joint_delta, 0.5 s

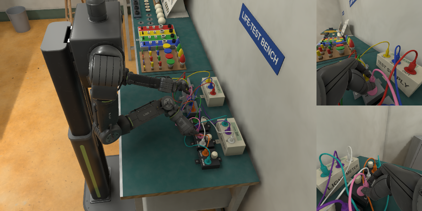R joints -12 -1 -29 101 -57 -72 130, 430 -124 69, 65 11 -75, 18 -98 0, 2, tips 14 29 104, 13 49 105, 6 38 52, -8 36 47, -18 35 42. L joints -10 1 -25 100 -53 -69 128, 449 154 68, 65 -12 -75, -18 -98 0, 2, tips 12 -29 104, 14 -50 106, 6 -38 53, -9 -36 47, -18 -35 43. Torso joints 864. Base. Camera 157 -894 1050, 8 70 -71, 99 -12 0

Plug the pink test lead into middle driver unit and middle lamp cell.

R540506496473525492499498t499509497i502488496m500500500r500500500l500500500 L500499501500500498500498t504489496i501512496m500500500r500500500l501501501
